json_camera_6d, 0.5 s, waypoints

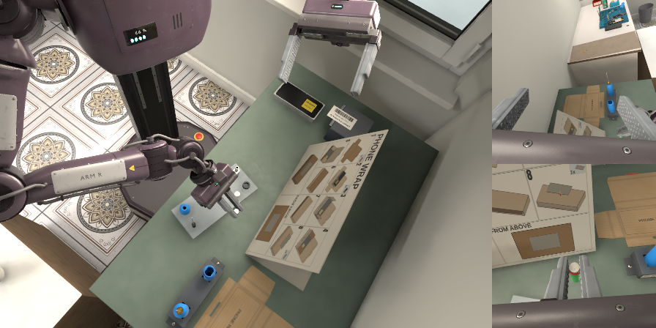R -27 120 861, 53 71 47, -60 70 -38, 13. L 113 -131 519, -32 95 1, -83 -28 48, 110. Base. Camera 974, 10 -40 -91
{"right": {"position": [-0.027, 0.120, 0.861], "rotation": [0.601, 0.080, -0.795, -0.599, 0.703, -0.383], "gripper": 0.013}, "left": {"position": [0.113, -0.131, 0.519], "rotation": [-0.456, -0.147, -0.877, -0.830, -0.283, 0.480], "gripper": 0.110}, "base": [0.000, 0.000, 0.000]}

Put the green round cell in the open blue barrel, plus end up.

{"right": {"position": [-0.055, 0.194, 0.782], "rotation": [0.535, 0.140, -0.833, -0.710, 0.609, -0.354], "gripper": 0.009}, "left": {"position": [0.114, -0.131, 0.519], "rotation": [-0.457, -0.147, -0.877, -0.830, -0.282, 0.480], "gripper": 0.110}, "base": [0.000, 0.000, 0.000]}
